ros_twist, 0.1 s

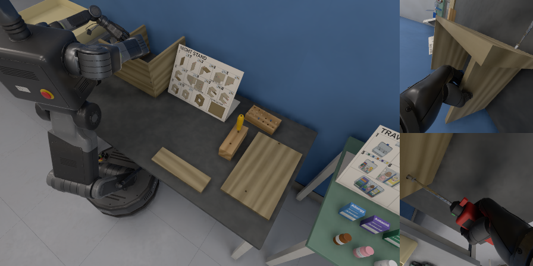R 356 189 95, 39 88 -27, -9 -26 -96, 0, tips 15 31 121, 21 51 121, 5 40 117, -11 48 119, -28 71 108. L 614 48 184, 48 -18 -86, 47 88 8, 9, tips 15 -34 124, 21 -59 125, 3 -57 125, -13 -55 122, -28 -56 109. Base. Camera -524 -725 1050, 55 14 -83, 24 -97 0

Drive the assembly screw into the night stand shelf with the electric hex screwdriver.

right_twist: {linear: {x: 0.000, y: 0.000, z: 0.000}, angular: {x: 0.00, y: 0.00, z: 0.00}}
right_gripper: {position: 0.000}
right_thumb: {thumb_x: 0.000, thumb_y: 0.000, thumb_z: 0.000}
right_index: {index_x: 0.000, index_y: 0.000, index_z: 0.000}
right_middle: {middle_x: 0.000, middle_y: 0.000, middle_z: 0.000}
right_ring: {ring_x: 0.000, ring_y: 0.000, ring_z: 0.000}
right_little: {little_x: 0.000, little_y: 0.000, little_z: 0.000}
left_twist: {linear: {x: 0.000, y: 0.000, z: 0.000}, angular: {x: 0.00, y: 0.00, z: 0.00}}
left_gripper: {position: 0.000}
left_thumb: {thumb_x: 0.000, thumb_y: 0.000, thumb_z: 0.000}
left_index: {index_x: 0.000, index_y: 0.000, index_z: 0.000}
left_middle: {middle_x: 0.000, middle_y: 0.000, middle_z: 0.000}
left_ring: {ring_x: 0.000, ring_y: 0.000, ring_z: 0.000}
left_little: {little_x: 0.000, little_y: 0.000, little_z: 0.000}
cmd_vel: {linear: {x: 0.000, y: 0.000}, angular: {z: 0.00}}
